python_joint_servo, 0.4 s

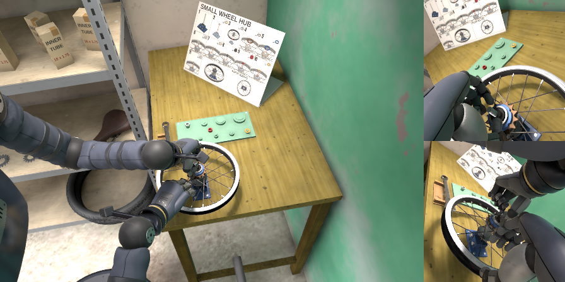R joints 28 11 -68 104 14 -48 20, 404 165 115, 18 29 -94, 50 80 34, 40, tips 15 20 124, 21 75 125, 4 74 126, -12 75 122, -27 77 109. L joints 10 20 -23 115 -17 -107 86, 476 265 115, 15 -4 -99, -39 -92 -2, 12, tips 17 -28 107, 17 -66 108, 6 -43 74, -10 -40 66, -21 -39 60. Torso joints 776. Base. Camera 475 -289 897, 6 63 -77, 98 -17 -6
right.servo_j([0.485, 0.199, -1.191, 1.821, 0.242, -0.843, 0.347])
right.gripper.move(0.040)
right.move_thumb(0.015, 0.020, 0.124)
right.move_index(0.021, 0.075, 0.125)
right.move_middle(0.004, 0.074, 0.126)
right.move_ring(-0.012, 0.075, 0.122)
right.move_little(-0.027, 0.077, 0.109)
left.servo_j([0.169, 0.346, -0.406, 2.011, -0.295, -1.867, 1.508])
left.gripper.move(0.012)
left.move_thumb(0.017, -0.028, 0.107)
left.move_index(0.017, -0.066, 0.108)
left.move_middle(0.006, -0.043, 0.074)
left.move_ring(-0.010, -0.040, 0.066)
left.move_little(-0.021, -0.039, 0.060)
torso.move(0.776)
base.move(0.000, 0.000, 0.000)

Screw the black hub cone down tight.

right.servo_j([0.485, 0.197, -1.192, 1.818, 0.240, -0.842, 0.347])
right.move_thumb(0.015, 0.019, 0.124)
right.move_middle(0.004, 0.074, 0.125)
right.move_ring(-0.012, 0.074, 0.121)
left.servo_j([0.213, 0.161, -0.338, 1.884, -0.505, -2.007, 1.611])
left.move_thumb(0.018, -0.028, 0.106)
left.move_index(0.017, -0.066, 0.107)
left.move_middle(0.006, -0.043, 0.075)
